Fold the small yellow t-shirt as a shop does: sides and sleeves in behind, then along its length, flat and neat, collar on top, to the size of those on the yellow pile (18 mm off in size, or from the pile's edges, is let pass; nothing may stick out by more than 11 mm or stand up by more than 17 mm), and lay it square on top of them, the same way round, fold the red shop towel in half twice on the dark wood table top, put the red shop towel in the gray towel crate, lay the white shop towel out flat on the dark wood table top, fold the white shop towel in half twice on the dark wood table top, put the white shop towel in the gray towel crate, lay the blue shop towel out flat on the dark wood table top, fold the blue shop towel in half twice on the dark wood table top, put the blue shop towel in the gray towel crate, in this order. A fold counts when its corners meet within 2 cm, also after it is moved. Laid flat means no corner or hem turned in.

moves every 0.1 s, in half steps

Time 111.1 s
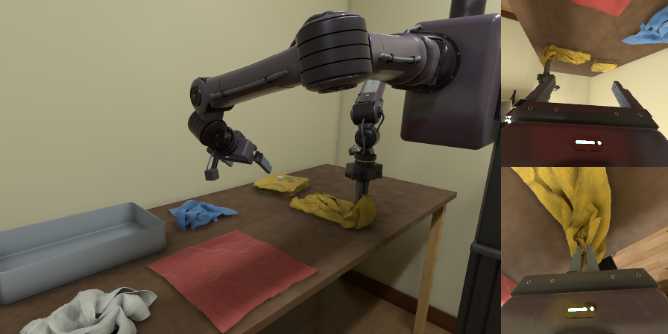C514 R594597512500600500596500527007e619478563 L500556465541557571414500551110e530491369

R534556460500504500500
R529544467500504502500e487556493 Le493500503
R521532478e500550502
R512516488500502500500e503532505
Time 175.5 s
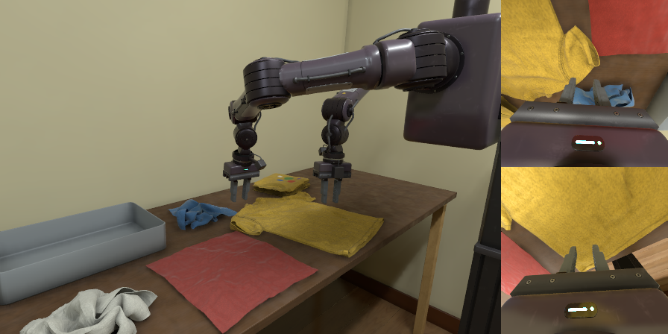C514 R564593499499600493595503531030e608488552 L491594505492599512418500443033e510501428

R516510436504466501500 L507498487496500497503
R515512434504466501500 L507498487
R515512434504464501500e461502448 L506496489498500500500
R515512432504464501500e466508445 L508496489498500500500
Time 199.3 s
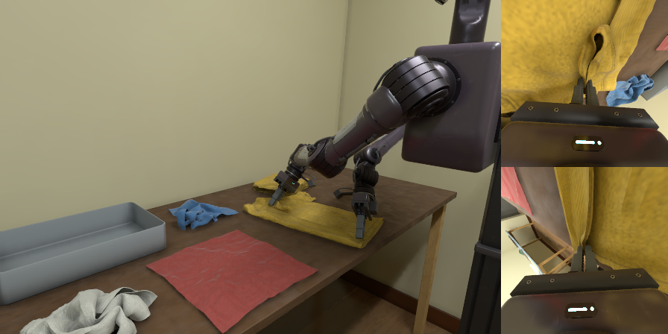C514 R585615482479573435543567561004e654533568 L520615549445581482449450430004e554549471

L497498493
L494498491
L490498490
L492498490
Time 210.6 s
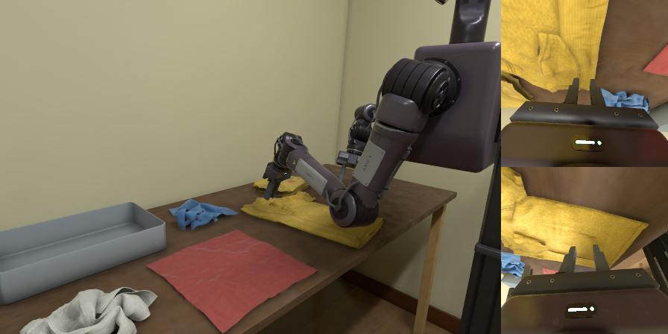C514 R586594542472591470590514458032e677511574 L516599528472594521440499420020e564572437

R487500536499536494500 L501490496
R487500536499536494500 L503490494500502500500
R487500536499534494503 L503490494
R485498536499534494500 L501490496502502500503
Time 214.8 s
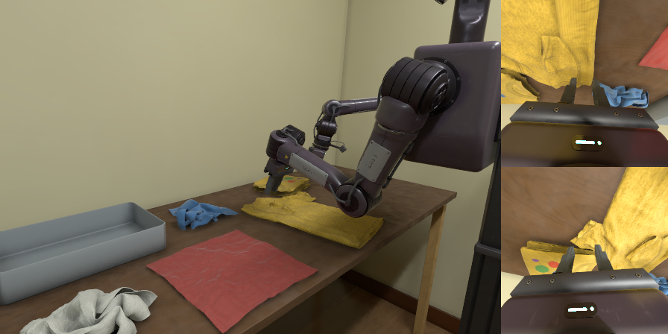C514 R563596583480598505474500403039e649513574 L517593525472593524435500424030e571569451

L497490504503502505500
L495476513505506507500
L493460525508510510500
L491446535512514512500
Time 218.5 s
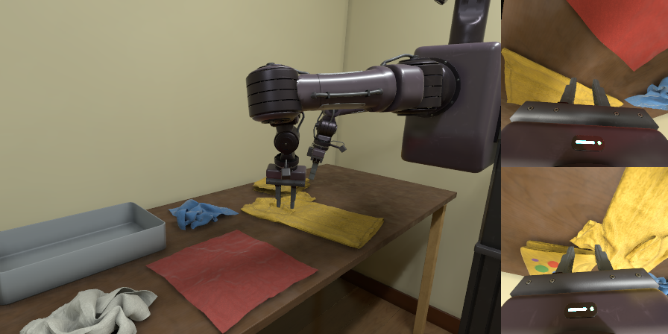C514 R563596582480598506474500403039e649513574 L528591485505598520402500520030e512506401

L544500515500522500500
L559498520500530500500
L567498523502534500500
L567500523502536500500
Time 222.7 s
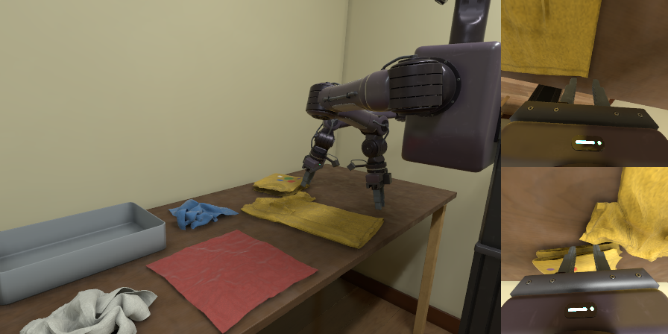C514 R558606592472594520442500419033e649521572 L616606527517598488558500581030e552512489

R498514498 L500514498
R498524498 L501524496
R498528498 L503530494
R496532497 L503534494
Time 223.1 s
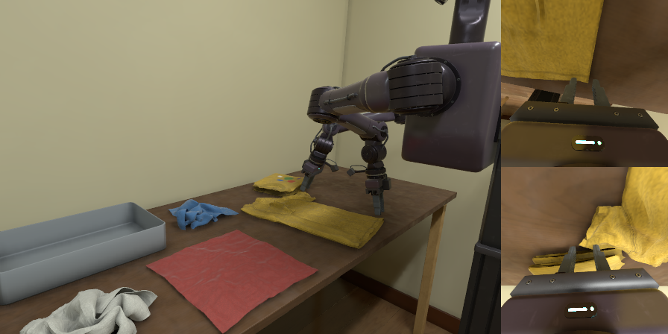C514 R557612592472594519442500418033e648523571 L616612526517598488558500581030e553515490

R496530497e485510493 L503532496500500500500
R498524498e485504495 L500526498
R498516500e493506495 L500518498
R500508498 L501508496
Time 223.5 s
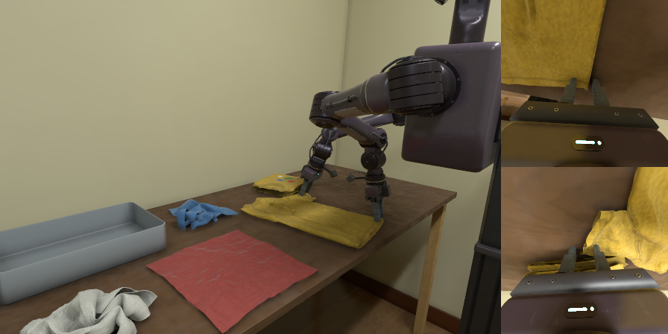C514 R557617592472594519442500418033e646525570 L616618526517598488558500581030e555518490

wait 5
L500500498
L500502498
hold
L501502496500500500497
hold
R500504498
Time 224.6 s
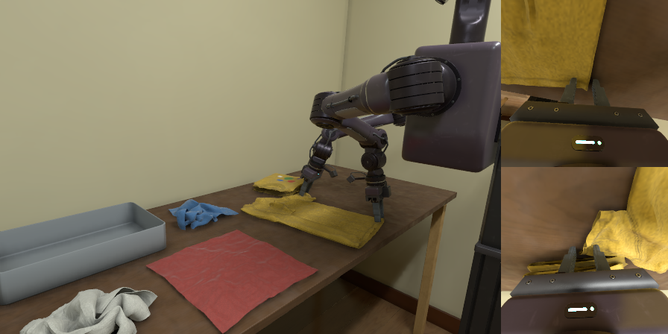C514 R557617592472594519442499418033e646525570 L616618526516598488558500581030e556518490

hold
hold
L500502498
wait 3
R502504498502502500493 L500502498500500498494
hold
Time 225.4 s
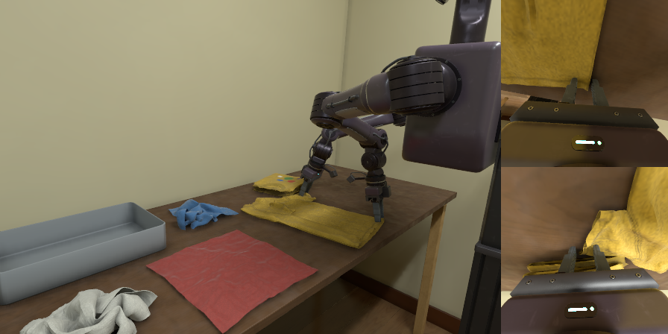C514 R557617592472594520442499419033e646525570 L616618526517598488558500581027e555518490

hold
R500504498500500498500
hold
hold
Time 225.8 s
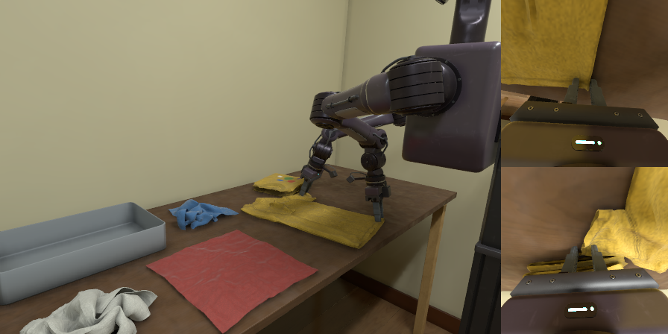C514 R556617592472594520442499419026e646525570 L616618526517598488558500581021e555519490

R503504496502500498490 L498502498502500500490
R501504494502500498490 L497502495502500500490
R499504494500500498492 L497502493500500500497
R498504491500500500492 L496502491
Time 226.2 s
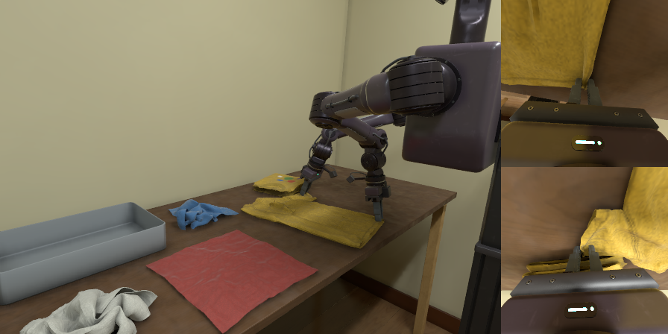C514 R556617592472594520442500419016e645525570 L616618526517598488558500581011e555518489

R498504491500500500492 L494502491500500500494
R498504489 L494502491500500500494
R496504489 L496502491
R500504492500500498495 L494502491
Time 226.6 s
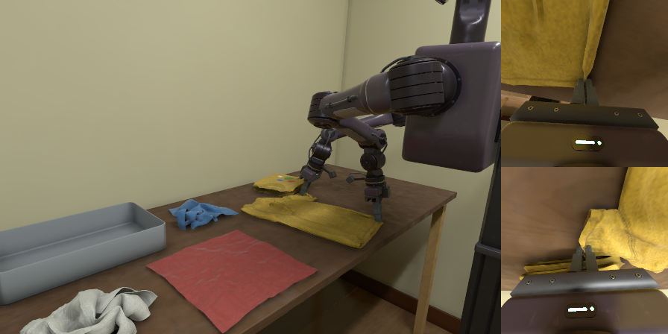C514 R555617591472594520442500419005e645525569 L615618525517598488558500581003e553518489

R500504492 L496502491
R499504494
hold
hold
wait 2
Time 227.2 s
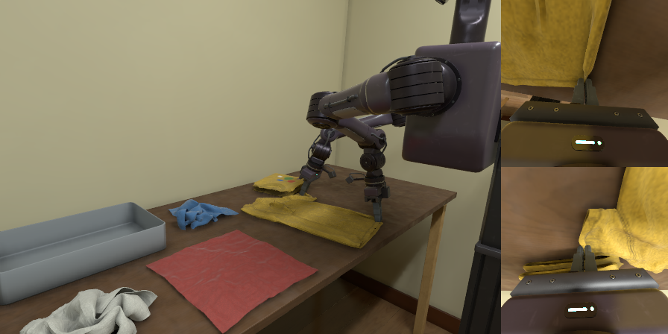C514 R555617590472594520442500419003e644525569 L615618524517598488558500581003e553518488

Re497510495
Re502528490
Re507542485
Re510548482
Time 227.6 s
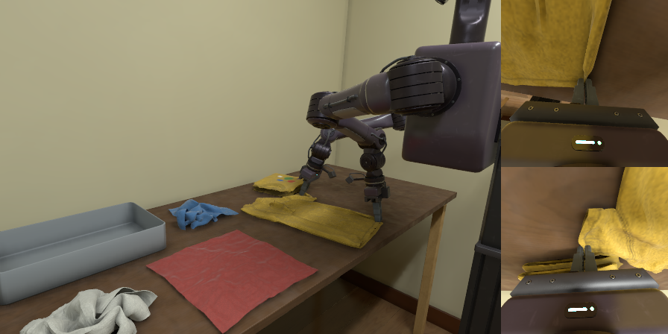C514 R555617590472594520442500419003e646530568 L615618524517598488558500581003e553518488

Re508548479
Re505546476
Re503544476
Re503542474
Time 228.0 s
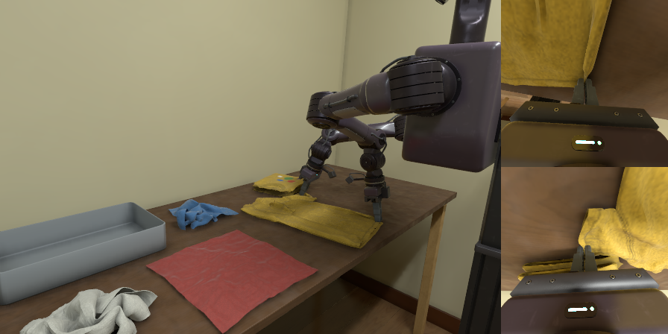C514 R555617590472594520442500419003e648539564 L615618524517598488558500581003e553518488

Re501542472
Re500542469
Re498542467
Re497540465
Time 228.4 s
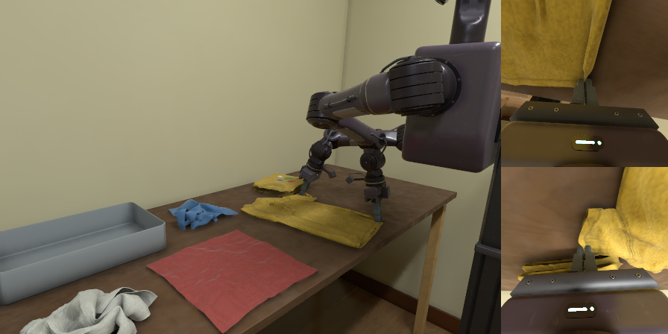C514 R555617590472594520442500419003e649548557 L615618524517598488558500581003e553518488

Re495538464
Re495536462
Re493534462
Re492532460
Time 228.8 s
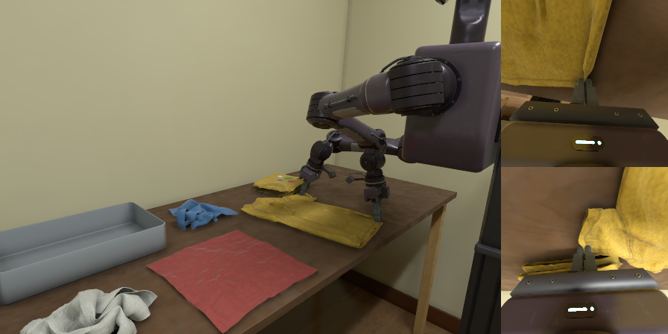C514 R555617590472594520442500419003e648556550 L615618524517598488558500581003e553518488

Re492530460
Re492528460
Re492524460
Re491522462
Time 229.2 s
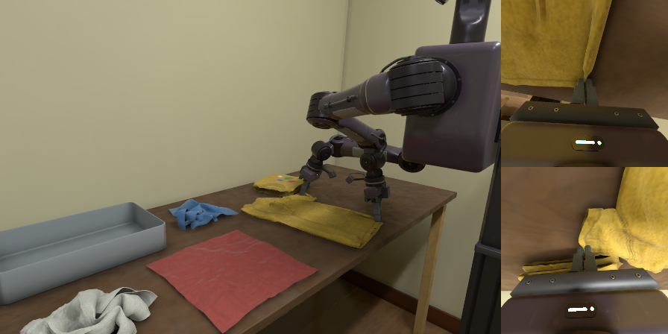C514 R555617590472594520442499419003e646563540 L615618524517598488558500581003e553518488

Re491520464
R501496494e491514472 L499500496502500498500
R502486492502500498500e493506484 L499494496505500497500
R498468491505500497500 L497488493507500495500
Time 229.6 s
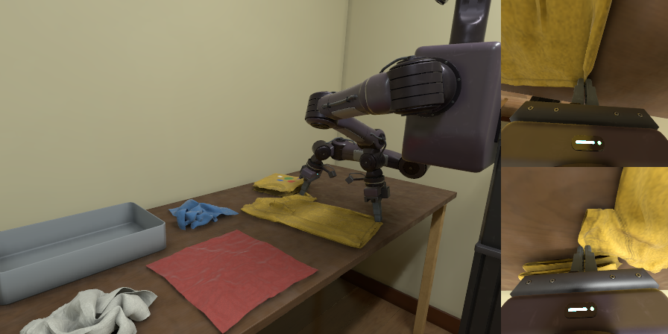C514 R555616590472594520442500419003e645566534 L614617524518598489558498581003e551518488

R494454487505500497500 L497480493510500492500
R489448482505500497500 L496478491512500490500
R487450475505500495500 L494478489512500490500
R481452472505500495500 L492480486512500492500
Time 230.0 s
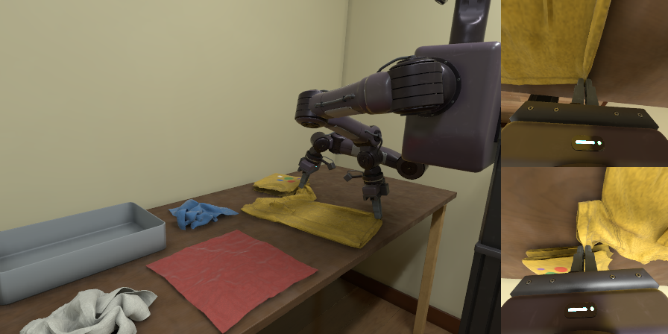C514 R553606586475594523442505419003e642566532 L614613522524597497558488581003e543517483

R475458469505500497500 L492482486512500492500
R474462466505500497500 L490484486512500492500
R473466462505500497500 L491484484512500492500
R473472460505500497500 L491486482510500492500
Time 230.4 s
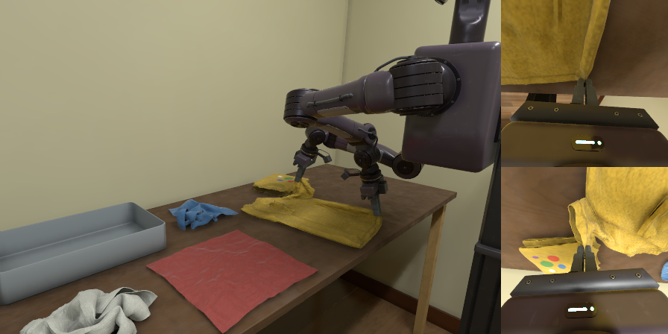C514 R547598579477594527442509419003e637565530 L611610520529595506557478579003e534516476

R470476457 L489490482510500492500
R470478457505500497500 L489492482510500492500
R470482455 L489492482509500494500
R468488455505500497500 L489494482509500494500
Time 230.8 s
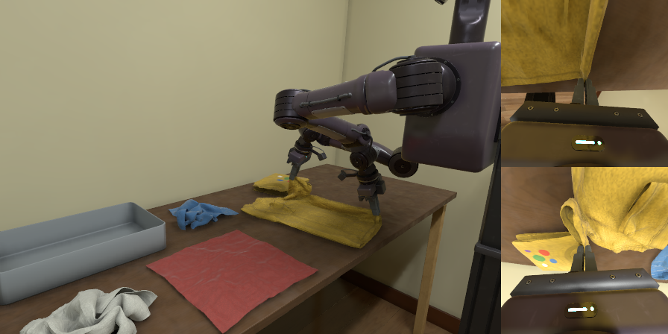C514 R540594570479593529442512419003e633564529 L609608516535593513555469577003e527517469

R468492455 L489496482510500492500
R468498455502500498500 L489496482510500492500
R468500455504500499500 L489498482511500494500
R470504455505500497500 L489500482511500494500
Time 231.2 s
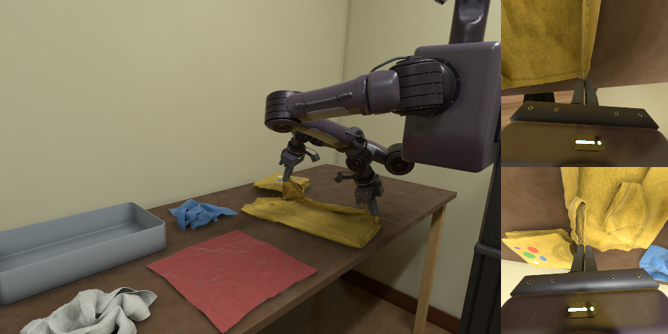C514 R533593561481593532442516420003e628561529 L606607512540590520554460574003e521518460

R470506457505500497500 L489502482510500492500
R470510457 L489504484510500492500
R470516457504498499500 L491506482510500492500e482504458
R471522458505498497500 L493508484512500492500
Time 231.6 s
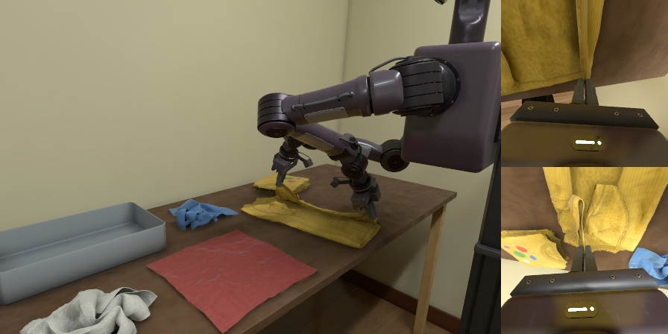C514 R526596551483592535443519420003e623558528 L604608508545585526551451571003e516519450

R473526462505500497500 L492508486512500492500
R476532465505500497500 L492512486512500492500
R479536470505500497500 L494516487512500492500
R485542475505500497500 L496516491512500490500
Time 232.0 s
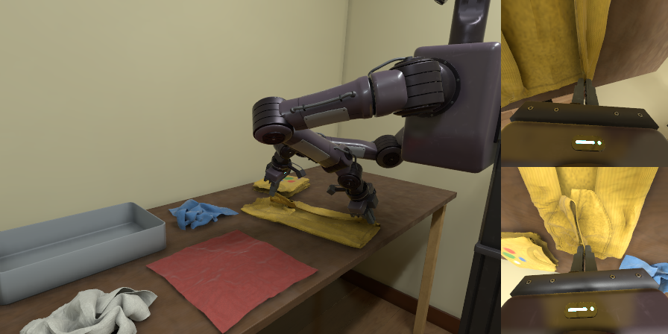C514 R520603544486591538443524421003e617554527 L602611506550580534548442566003e514522440

R489546482 L497518493514500490500
R494544489504500499500 L499518496512500492500
R499534494504500499500 L499516496509498496500
R503520496 L500510498507498497500
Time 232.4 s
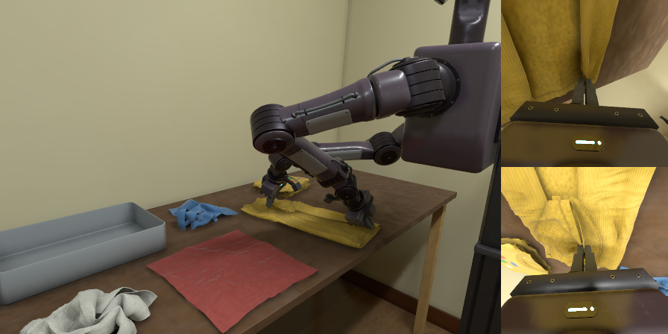C514 R517613541487590541444527422003e614552525 L601615504555573540544434561003e513526433

R504508499
hold
R504498501500500498500
hold
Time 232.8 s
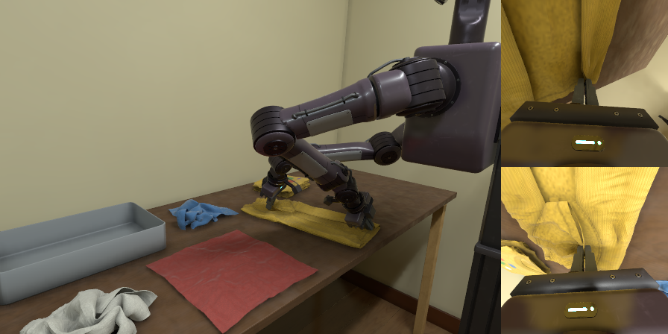C514 R517614541487590541444528422003e613552525 L601615504555572542543433560003e513526433

hold
hold
hold
R504498501 L506500503
hold
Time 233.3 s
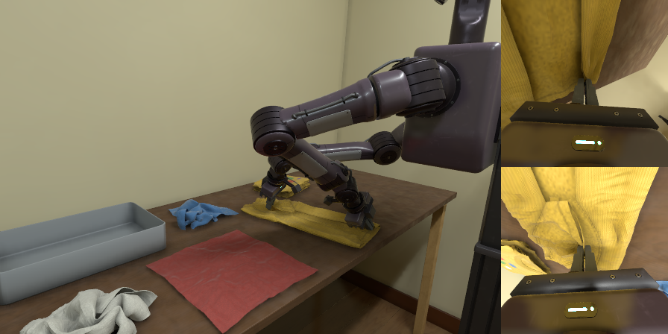C514 R517614541488590541444528422003e613552525 L601615505555572542543433560003e514526433

hold
R504498501
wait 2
R500500498500500502500
R495500493497500504500
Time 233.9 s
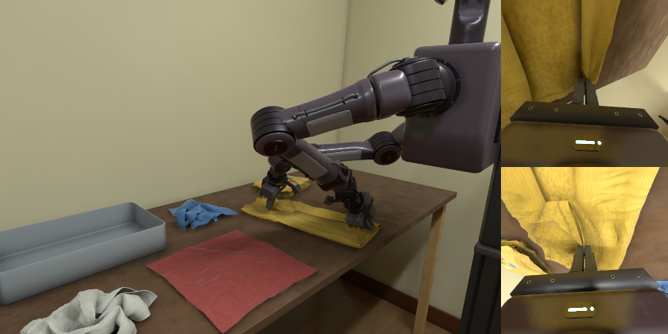C514 R517614541487590541444527422003e613552525 L601615505555573542543433560003e514527433

R494498491495500503500
R493498493
R493498493497500504500
R493498493497500504500
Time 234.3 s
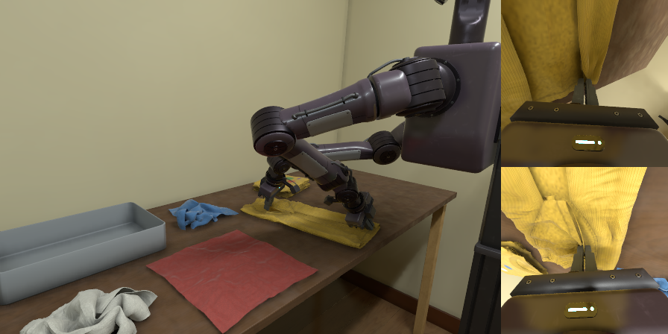C514 R515614539486591538443524421003e612551524 L601615505555572542543433560003e514527433

R499498496498500502500
hold
hold
hold
hold
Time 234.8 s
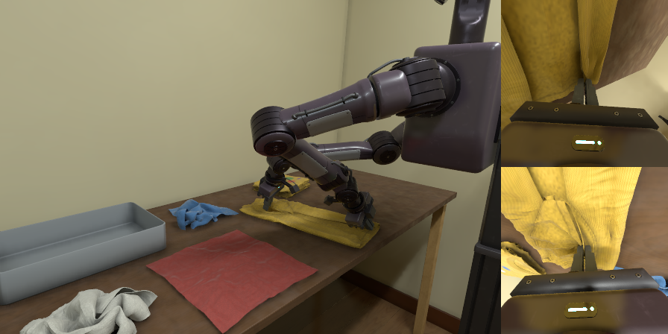C514 R515614539485592537443523421003e612551523 L601615505555573542543433560003e514527433

R504498501500500500510 L504496501500502500507
R506498503500500500516 L506494503500502500515
R506498503 L507494505500500500500
R506498503 L505494505
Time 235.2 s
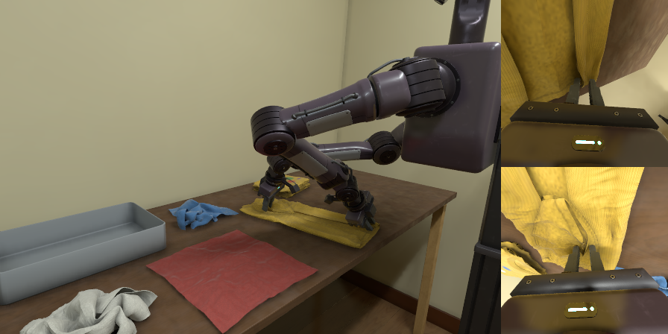C514 R515614539485592537443523421019e612551523 L602614506555572541543433560018e514526434

L504496503
R504496501
hold
hold
hold
